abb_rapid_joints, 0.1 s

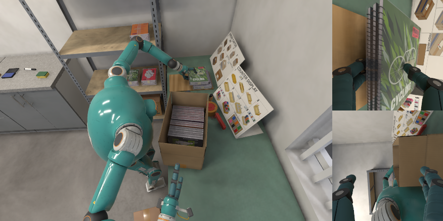R joints -44 43 71 114 -17 85 -70, 154 -440 341, 59 81 0, 0 0 -100, 126, tips 0 -75 146, 12 74 146, -12 74 147. L joints 92 77 -111 96 -145 22 71, 614 369 68, 71 -7 -70, 67 -24 71, 54, tips 0 41 145, 12 -32 146, -12 -29 146. Torso joints 476. Base. Camera 89 -650 1015, 15 61 -78, 94 -34 -9
T_ROB_R: MoveAbsJ [-44.2,42.7,70.5,113.7,-17.4,85.2,-69.6], vmax, fine, tool0;
T_ROB_R: g_MoveTo 126.1;
T_ROB_R: Set_thumb [0.0,-75.3,145.6];
T_ROB_R: Set_index [11.5,73.8,146.3];
T_ROB_R: Set_middle [-11.5,73.9,146.5];
T_ROB_L: MoveAbsJ [91.7,77.3,-110.9,96.3,-144.8,21.6,71.5], vmax, fine, tool0;
T_ROB_L: g_MoveTo 54.2;
T_ROB_L: Set_thumb [0.0,40.8,145.4];
T_ROB_L: Set_index [11.5,-31.6,146.0];
T_ROB_L: Set_middle [-11.5,-29.4,145.5];
Set_torso [476.0];
Set_base [0.0,0.0,0.0];

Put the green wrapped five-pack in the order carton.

T_ROB_R: MoveAbsJ [-44.2,42.7,70.4,113.7,-17.6,85.3,-69.7], vmax, fine, tool0;
T_ROB_R: g_MoveTo 125.8;
T_ROB_R: Set_thumb [0.0,-75.2,145.7];
T_ROB_R: Set_index [11.5,73.7,146.5];
T_ROB_R: Set_middle [-11.5,74.4,146.8];
T_ROB_L: MoveAbsJ [97.6,78.3,-115.0,97.7,-138.6,21.8,67.4], vmax, fine, tool0;
T_ROB_L: g_MoveTo 31.0;
T_ROB_L: Set_thumb [0.0,27.5,143.4];
T_ROB_L: Set_index [11.5,-19.4,144.0];
T_ROB_L: Set_middle [-11.5,-16.2,143.5];
Set_base [0.0,-0.1,0.0];
